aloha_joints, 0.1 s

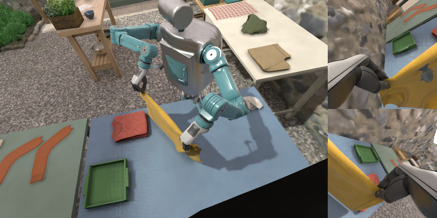R joints 118 4 -88 101 72 -96 99, 460 56 292, 2 0 -100, 100 -5 2, 0, tips 15 36 124, 21 49 125, 2 47 124. L joints 56 57 -2 97 60 -101 5, 516 460 292, 2 0 -100, -100 6 -2, 0, tips 15 -36 125, 21 -50 125, 5 -48 125. Torso joints 277. Base. Camera 730 653 938, -33 -51 -80, -74 67 -12
[0.976, 0.989, -0.037, 1.697, 1.044, -1.765, 0.089, 0.00, 0.015, -0.036, 0.125, 0.021, -0.050, 0.125, 0.005, -0.048, 0.125, 2.065, 0.071, -1.539, 1.762, 1.260, -1.672, 1.719, 0.00, 0.015, 0.036, 0.124, 0.021, 0.049, 0.125, 0.002, 0.047, 0.124, 0.277, 0.000, 0.000, 0.000]

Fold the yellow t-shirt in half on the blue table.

[0.976, 0.996, -0.041, 1.704, 1.049, -1.765, 0.102, 0.00, 0.020, -0.073, 0.107, 0.018, -0.025, 0.112, 0.006, -0.037, 0.119, 2.067, 0.077, -1.535, 1.762, 1.264, -1.668, 1.705, 0.00, 0.020, 0.071, 0.107, 0.018, 0.026, 0.113, 0.005, 0.038, 0.119, 0.276, 0.000, 0.000, 0.000]
